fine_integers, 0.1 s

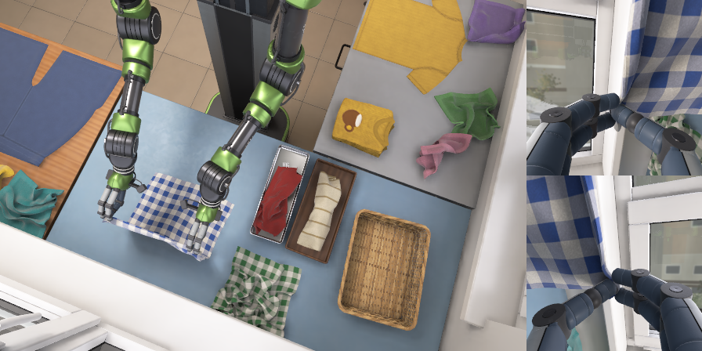R 637 -143 233, 97 0 -22, 22 0 97, 0, tips 0 -6 143, 12 6 144, -12 7 144. L 637 140 233, 97 0 -22, -22 0 -97, 0, tips 0 6 142, 12 -3 144, -12 -5 144. Base. Camera 590 332 1268, -22 -7 -97, -35 94 1
63729,-14286,23334,13761,13693,10912,0,0,-646,14255,1152,620,14406,-1151,698,14410,63677,13984,23331,-13714,13735,-10930,0,0,576,14223,1152,-336,14391,-1151,-499,14433,0,0,0

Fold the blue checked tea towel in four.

62544,-14328,23373,13760,13683,10918,0,0,717,13528,1152,-407,13934,-1152,-352,13918,62585,13977,23270,-13711,13724,-10934,0,0,-759,13515,1152,688,13879,-1151,516,13943,664,0,0
